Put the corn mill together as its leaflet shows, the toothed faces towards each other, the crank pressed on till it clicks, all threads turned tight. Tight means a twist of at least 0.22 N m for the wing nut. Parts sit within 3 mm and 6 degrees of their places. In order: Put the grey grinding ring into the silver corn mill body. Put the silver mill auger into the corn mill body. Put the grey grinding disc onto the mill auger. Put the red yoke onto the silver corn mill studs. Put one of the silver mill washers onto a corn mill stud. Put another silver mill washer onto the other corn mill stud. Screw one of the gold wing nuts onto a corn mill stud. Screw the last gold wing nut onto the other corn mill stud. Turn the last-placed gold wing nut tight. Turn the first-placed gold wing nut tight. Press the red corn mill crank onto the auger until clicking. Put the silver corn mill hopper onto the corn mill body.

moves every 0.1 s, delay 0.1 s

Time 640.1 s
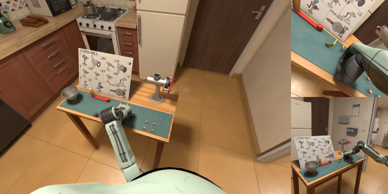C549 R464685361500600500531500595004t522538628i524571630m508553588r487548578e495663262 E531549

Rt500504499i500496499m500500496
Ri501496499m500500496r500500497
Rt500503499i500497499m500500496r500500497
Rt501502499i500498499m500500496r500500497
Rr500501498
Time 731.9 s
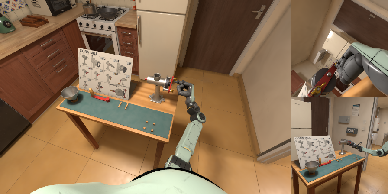C549 R550643406420482557559476577000t527553596i523556649m508553589r486549580e533654279 E531549

R502489509
R503494513
R504499514
R504503513i499503501
R504508511i499504501
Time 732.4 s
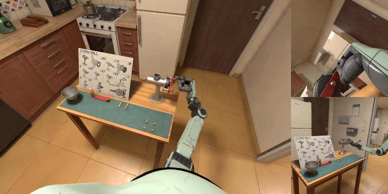C549 R551639412419481556559476577000t527553597i524555648m508553589r486549580e536650286 E531549

R503512508i499504501
R501514505
R500515499i499504501
R498514494
R497510490
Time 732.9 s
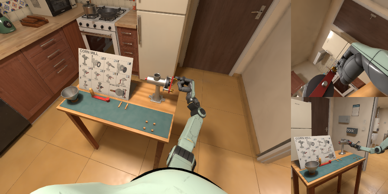C549 R552646414420481556559476577000t527553597i523558649m508553589r486549580e537649288 E531549

R496506488
R495501487
R495496487
R496492489
R497487492
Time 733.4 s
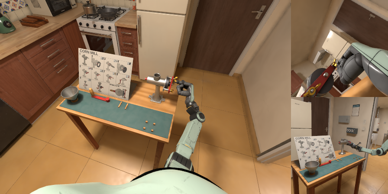C549 R550647407420482557559476577000t527553597i523560650m508553589r486549580e533654281 E531549

R499484496i500501500
R501483501i500501500
R502487506501500500500
R503492511i499504501
R504497513i499504501
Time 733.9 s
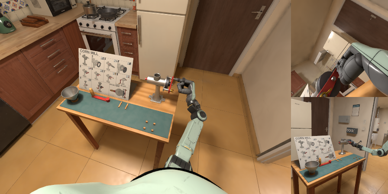C549 R550640408420481556559475577000t527552597i524556648m508553589r486549580e534653282 E531549

R504500514
R504506512
R503510510i499505502
R502514506
R501515502
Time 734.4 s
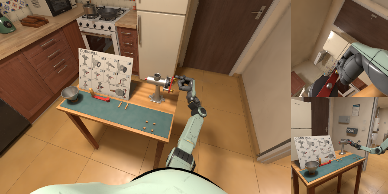C549 R552642414419481556559475577000t527553597i523558649m508553589r486549580e537649288 E531549

R499514497
R497511492i500501500
R496508488i500501500
R496503487i500499499
R496497487i500496499
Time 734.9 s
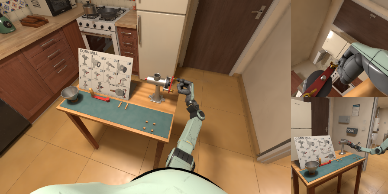C549 R551648411420481557560476577000t527553597i522566651m508553589r486549580e535651284 E531549

R496493488i501494499
R497488491i501492498
R498484495i501493498
R499479499i501492498
R500475502i501491497
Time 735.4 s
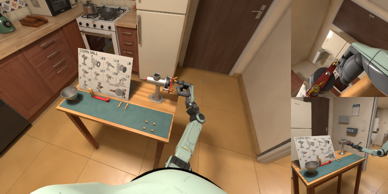C549 R549647406420483558560478577000t527553597i522562650m508553589r486549580e532654278 E531549

R500472505i501491497
R501471508i501493498
R501472510i501496498
R501475511
R500481510
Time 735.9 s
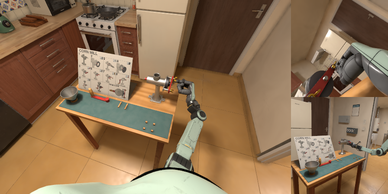C549 R551646410420484558560478577000t527552597i525546644m508553589r486549580e535651283 E531549

R500486508i498508504
R499493505i498512506
R498499502i497514507
R497503497i497514506
R495507493i498508503
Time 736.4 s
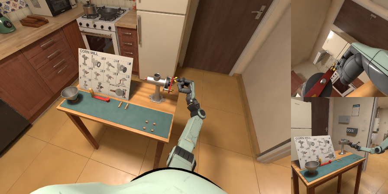C549 R552646413419481556559475577000t527553597i524554648m508553589r486549580e537649288 E531549

R495505489
R496500487i500499500
R497494488i500498500
R497490490
R497487494
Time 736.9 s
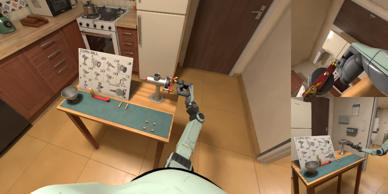C549 R550647407420482557560476577000t527553597i523560650m508553589r486549580e533654280 E531549

R499484498i500498499
R501484502
R502486507
R503493511
R504497513
